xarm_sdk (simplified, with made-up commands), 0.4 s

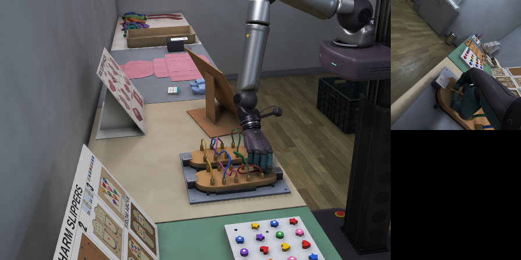R 454 300 31, 5 15 -99, -15 98 14, 0, tips 17 35 106, 19 55 108, 6 46 69, -10 41 58, -21 40 53. Base. Camera 760 1369 689, -9 -90 -42, -99 12 -4
arm.set_servo_cartesian([454.2, 299.6, 30.6, 171.7, 4.2, -172.1])
arm.set_gripper_position(1)
arm.move_thumb(17.1, 35.3, 106.0)
arm.move_index(19.1, 55.2, 108.3)
arm.move_middle(6.3, 45.6, 68.5)
arm.move_ring(-9.8, 40.5, 58.1)
arm.move_little(-21.3, 39.8, 52.6)
base.move(0.0, 0.0, 0.0)

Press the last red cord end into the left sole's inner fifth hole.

arm.set_servo_cartesian([444.5, 296.8, 50.2, 174.2, 14.4, -174.5])
arm.set_gripper_position(4)
arm.move_thumb(19.3, 52.2, 96.8)
arm.move_index(22.0, 38.8, 97.4)
arm.move_middle(6.2, 45.4, 64.1)
arm.move_ring(-9.8, 41.5, 56.3)
arm.move_little(-21.2, 41.1, 51.2)
